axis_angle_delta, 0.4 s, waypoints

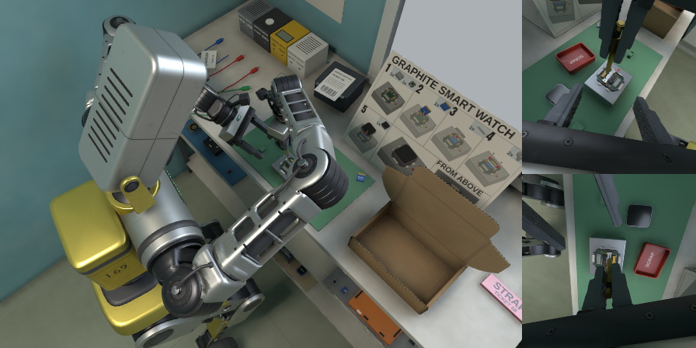R 428 50 129, 0 0 -100, 89 45 0, 8. L 385 96 104, 47 -63 -62, -80 -59 0, 70. Base. Camera 90 -458 1017, 22 45 -86, 85 -52 -5

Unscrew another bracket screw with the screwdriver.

right position: 0.3 0.1 0.0; rotation: 0.00 0.00 -1.00 28.0; gripper: 0.0
left position: -0.1 -0.1 0.0; rotation: -0.68 0.21 0.70 0.3
base: 0.1 0.0 0.0
